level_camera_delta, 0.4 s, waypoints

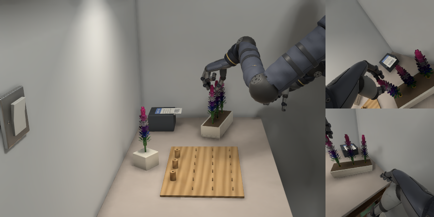R 441 548 1707, -45 86 -22, -49 -3 87, 96, tips 15 -12 123, 21 106 124, 4 106 125, -13 107 122, -28 104 102. L 181 444 1650, -16 98 9, 89 18 -43, 16, tips 14 -32 124, 24 -63 125, 7 -63 125, -10 -42 58, -22 -41 52. Camera 652, -1 30 95, 100 5 0

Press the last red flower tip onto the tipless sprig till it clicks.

R500500500500502500500t500500500i500500500 L508455489499500500527t501516500i499486500m500486500r500501506l500501505
